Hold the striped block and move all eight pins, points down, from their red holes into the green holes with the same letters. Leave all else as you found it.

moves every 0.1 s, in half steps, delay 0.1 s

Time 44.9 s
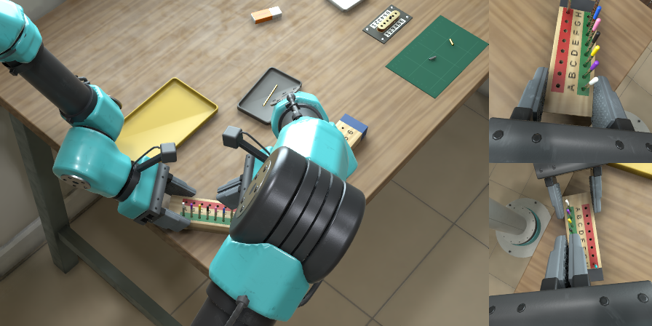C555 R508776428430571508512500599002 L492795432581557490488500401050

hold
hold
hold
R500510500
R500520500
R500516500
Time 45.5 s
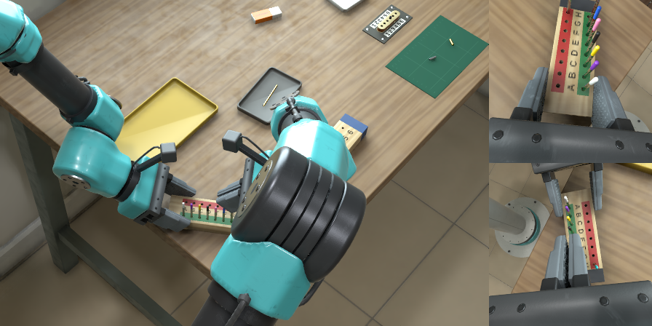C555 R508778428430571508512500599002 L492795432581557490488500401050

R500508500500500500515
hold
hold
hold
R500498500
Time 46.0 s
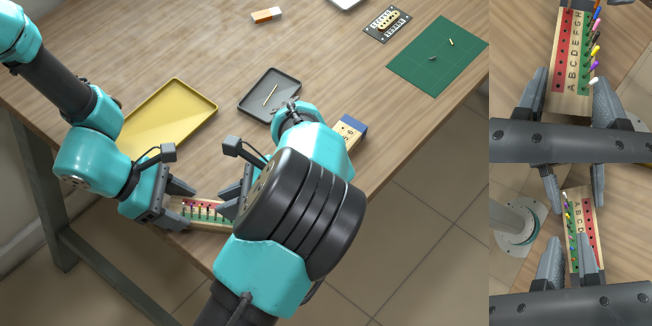C555 R508781428430571508512500599017 L492795432581557490488500401050

R500488500
R500478502
R507480514
R515488523
R518498529
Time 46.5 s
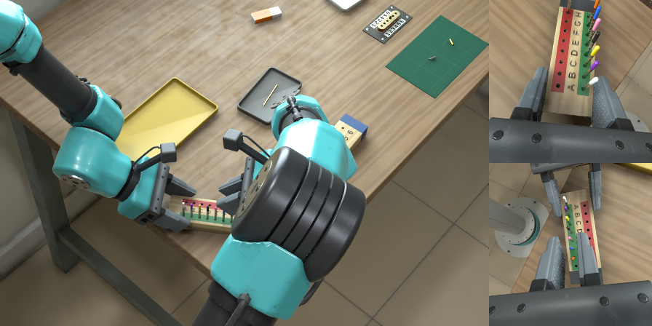C555 R509777430430571508512500599017 L492795432581557490488500401050

R517506527
R511514517
R504518506
R500516500
R500512500
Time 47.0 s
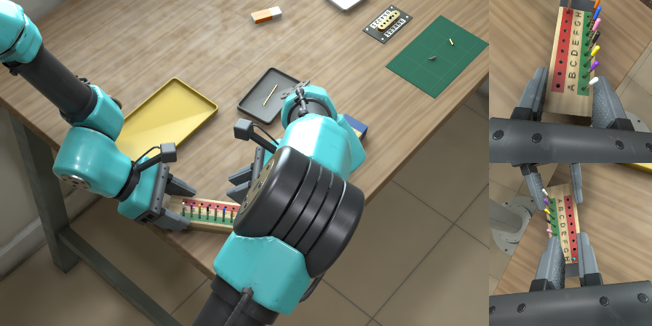C555 R512779434430571508511500599017 L492795432581557490488500401050

hold
hold
hold
R500500498500500500482
hold
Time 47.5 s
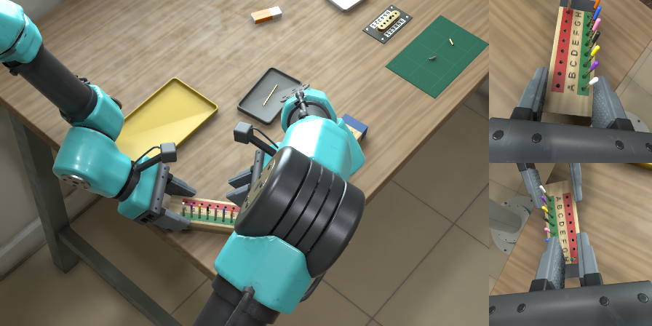C555 R512781434430571508512500599016 L492795432581557490488500401050

R500500500
hold
hold
hold
R500496500
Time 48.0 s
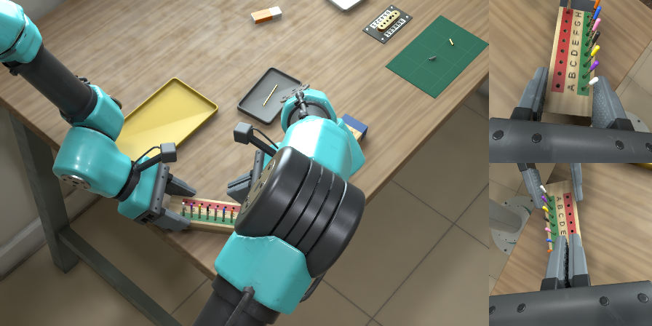C555 R512781434430571508512500599002 L492795432581557490488500401050

R500488500
R500480500
R500476500
R500476500
R500478500
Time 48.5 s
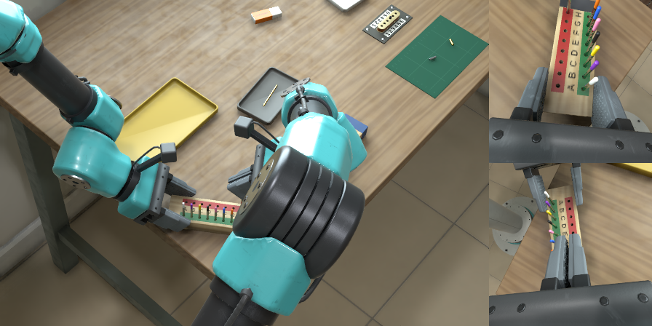C555 R512776434430571509512500599002 L492795432581557490488500401050

R500484500
hold
R500498500
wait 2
R497498488
R497498476
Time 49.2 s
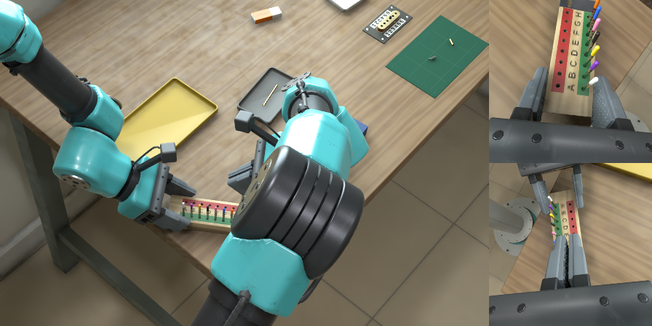C555 R512774434430571508512500599002 L492795432581557490488500401050

R498500470
R499504472
R499506482
R500512494
R500518498
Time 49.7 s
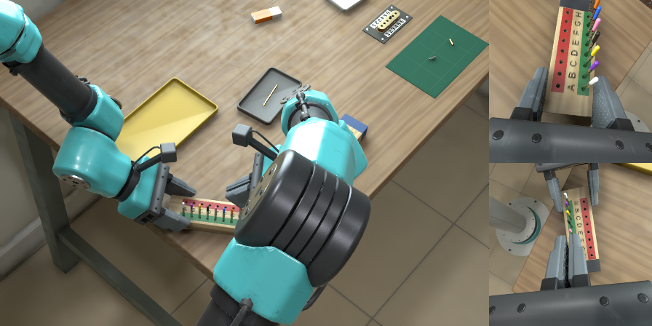C555 R512774428430571509512500599002 L492795432581557490488500401050

R500520500
R500512500
hold
hold
R500512500
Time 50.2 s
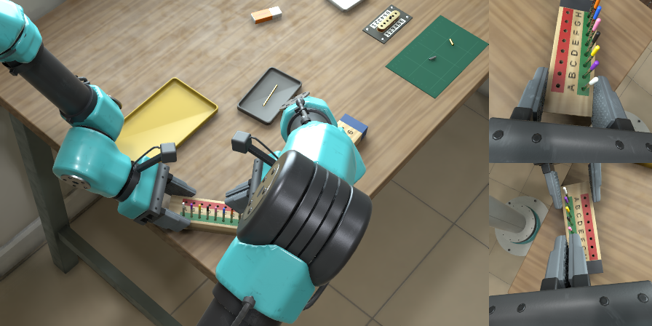C555 R512778428430571508512500599002 L492795432581557490488500401050

R500522500
R500518500
R500506500500500500515
hold
hold
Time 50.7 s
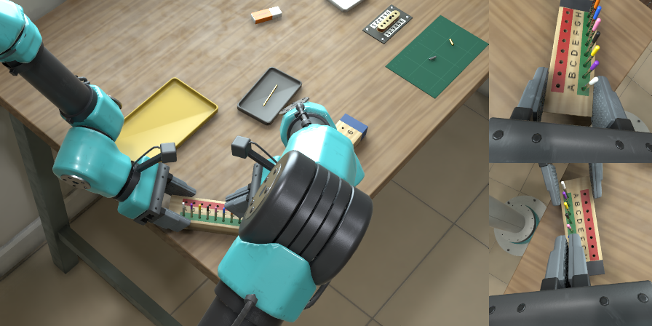C555 R512781428430571508512500599011 L492795432581557490488500401050

hold
R500498500
R500488500
R500474502500500500530
R506462506
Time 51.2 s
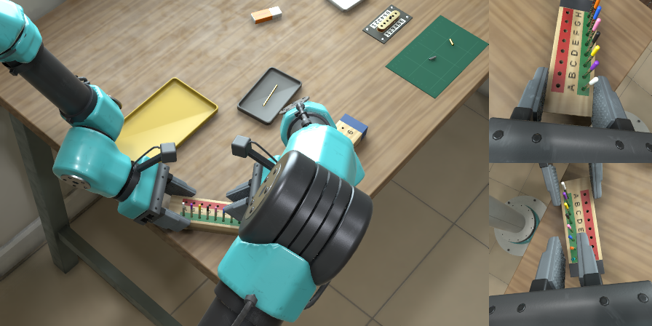C555 R512780428430571508512500599017 L492795432581557490488500401050

R513456509500500500540
R517458511500500500540
R517468511500500500540
R510484507500500500540
R504494502500500500535
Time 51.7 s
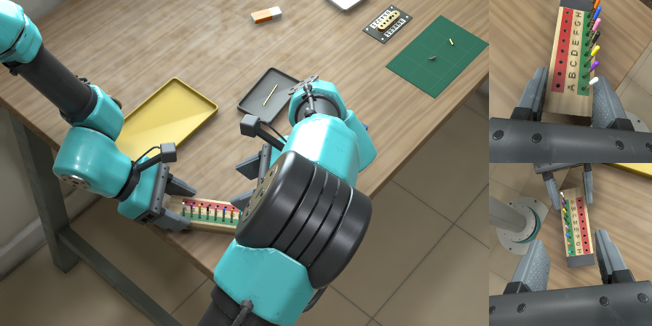C555 R515769430430571509512500599059 L492795432581557490488500401050

hold
hold
hold
hold
L500500500500500500522
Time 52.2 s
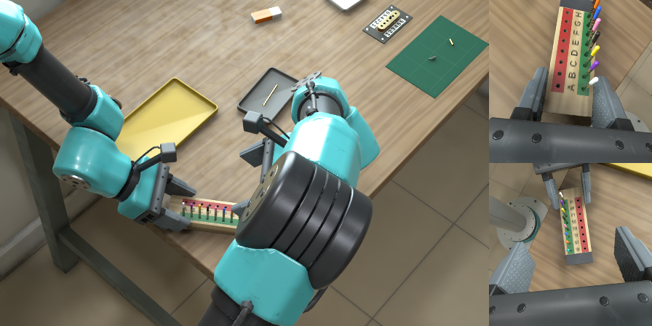C555 R515769430430571509512500599094 L492795432581557490488500401050

hold
hold
hold
hold
hold
R508484500 L498490500
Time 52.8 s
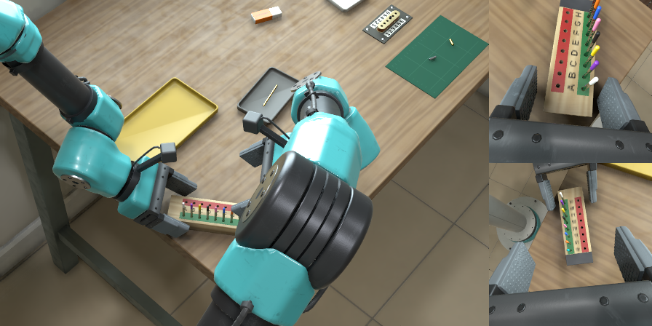C555 R515769430430571509512500599094 L492795432581557490488500401072

R522454501 L494474500
R528436501 L486452501500500500522
R526440501 L476432501
R518460499 L470426502
R508482500 L466434502
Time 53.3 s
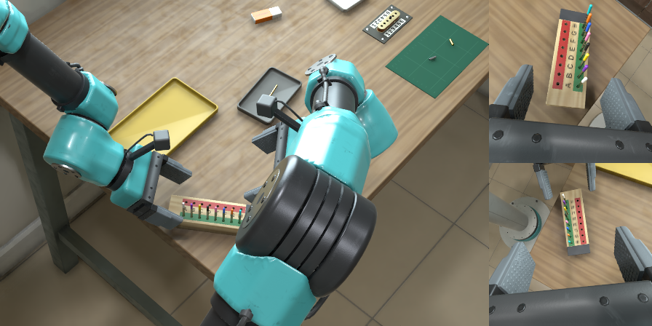C555 R521756430430571509512500599094 L488783432581557490488500401089

L472454503
hold
hold
L500500500
R500500500
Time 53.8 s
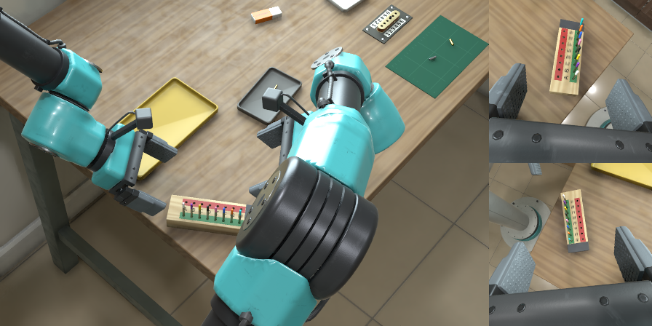C555 R521755430430571509512500599094 L483776433581557490488500401094

L500500500
hold
hold
hold
hold
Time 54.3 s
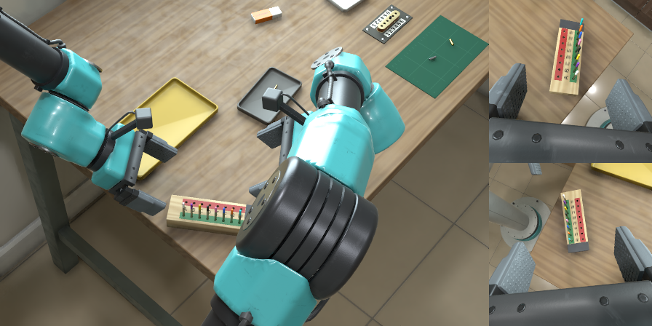C555 R521755430430571508512500599094 L483775433581557490488500401094

hold
hold
hold
hold
hold
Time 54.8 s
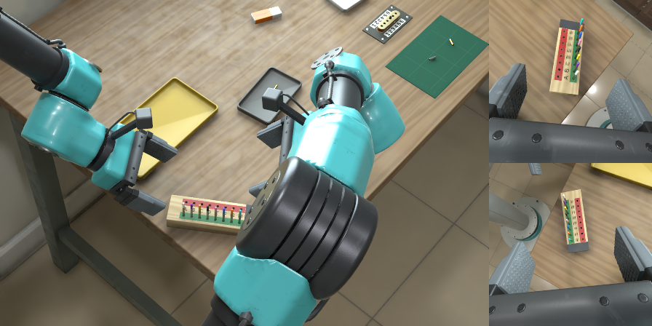C555 R521755430430571509512500599094 L483775433581557490488500401094

done
